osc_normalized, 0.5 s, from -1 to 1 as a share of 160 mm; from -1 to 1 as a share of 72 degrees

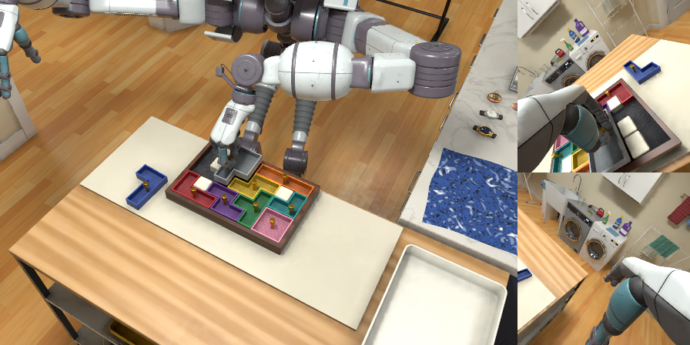R 714 -530 316, 0 0 -100, 100 0 0, 119, tips 21 -14 152, 30 130 154, 6 130 155. L 642 -3 99, -4 10 -99, -97 25 7, 3, tips 21 -45 153, 33 -66 154, 9 -72 154. Base. Camera 1501 301 1092, -63 -16 -76, -27 96 2

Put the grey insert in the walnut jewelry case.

[0.000, 0.000, 0.000, 0.000, 0.000, 0.000, -1.00, 0.000, 0.000, 0.000, 0.000, 0.000, 0.000, 0.000, 0.000, 0.000, 0.001, 0.000, -0.039, 0.000, 0.000, 0.000, 1.00, -0.008, 0.004, 0.001, 0.000, 0.000, 0.000, 0.000, 0.000, 0.000, 0.000, 0.000, 0.000]
